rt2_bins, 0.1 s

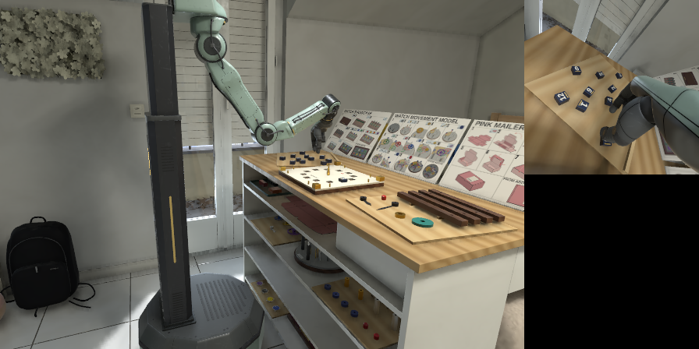R 630 82 87, 0 -1 -100, 24 97 -1, 21, tips 20 28 149, 20 85 150, 8 52 89, -13 49 79. Base. Camera -206 -1314 371, 35 90 -25, 93 -36 0

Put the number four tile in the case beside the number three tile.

0 133 146 125 128 128 144 208 128 128 128 128 128 128 128 128 128 128 128 128 128 128 128
